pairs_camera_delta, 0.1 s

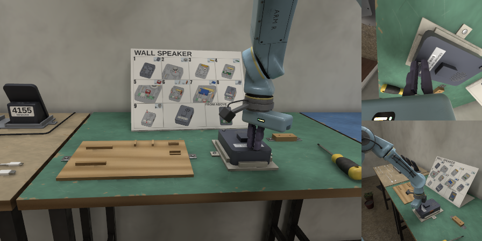R 177 55 580, -3 95 31, -67 -25 70, 8. Base. Camera 1091, 3 -95 -31

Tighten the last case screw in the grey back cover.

position x=+2 y=+1 z=+1 rotation rx=-0.7 ry=+27.2 rz=+8.7 grip=-2 | base forward=+0 left=+0 turn_left=+0.0
